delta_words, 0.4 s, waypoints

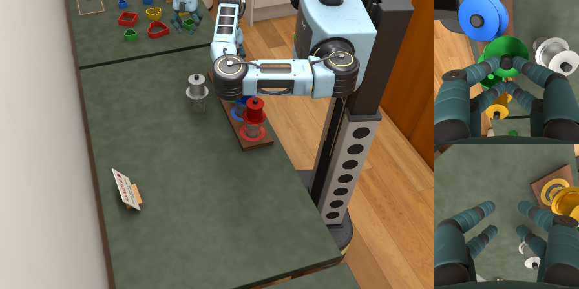R -108 917 1393, 0 100 -1, 98 -1 -20, 27, tips 18 -22 130, 19 21 131, -19 21 131, -19 -21 131. L 41 919 1197, 1 100 -1, -98 0 -22, 10, tips 19 13 130, 19 -14 130, -19 -7 130, -19 4 130. Base. Camera 1128, 0 74 67, 100 0 0

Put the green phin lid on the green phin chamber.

R left 11 down 11 away 16 tipaway 0 open 1t500500500i500500500m500500500r500500500 L right 18 down 7 away 68 tipaway 1 close 10t500488495i500518492m500517491r500483490
